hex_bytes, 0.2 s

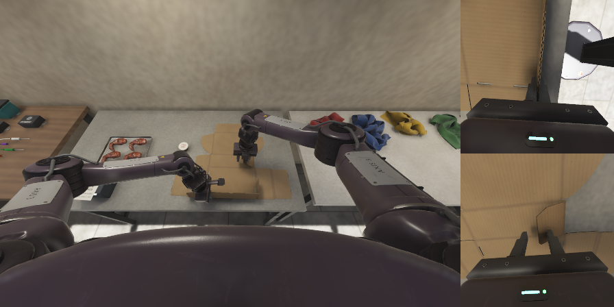R 68 704 410, -4 100 1, 100 4 -4, 40. L -95 717 223, 17 99 0, -4 1 -100, 3. Base. Head 0 57. Camera 1555, 0 84 54, 100 0 0

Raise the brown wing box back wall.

8007938E27D57FC7FEA21800800800800800800FFF800800800800800
